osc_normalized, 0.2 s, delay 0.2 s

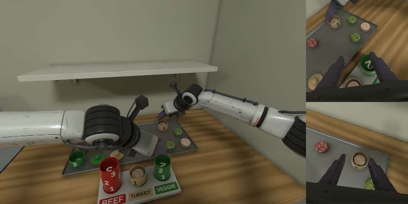R 727 -231 111, 68 15 -72, 22 -98 0, 60. L 501 -111 140, 47 -49 -73, -72 -69 0, 68. Base. Camera 159 -23 466, 88 -22 -41, -24 -97 0

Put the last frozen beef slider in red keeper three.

[0.053, 0.162, -0.036, 0.000, 0.000, 0.000, 0.06, 0.165, 0.232, -0.049, 0.028, 0.029, 0.119, -0.07, 0.000, 0.000, 0.000]
